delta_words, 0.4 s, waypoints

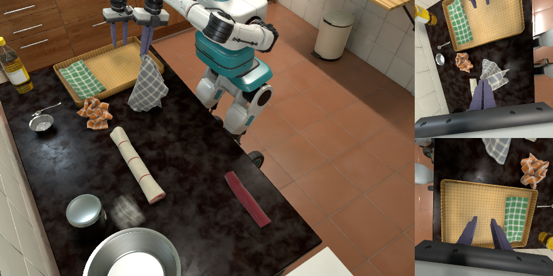R -412 965 1397, -15 98 -9, -84 -17 -52, 40. L -252 839 1162, -29 94 -18, 80 34 49, 2. Base. Camera 1897, 0 77 64, 100 0 0

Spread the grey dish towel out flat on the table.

R right 0 L right 5 up 76 near 20 tipnear 1 tipleft 3 close 2 B500500500
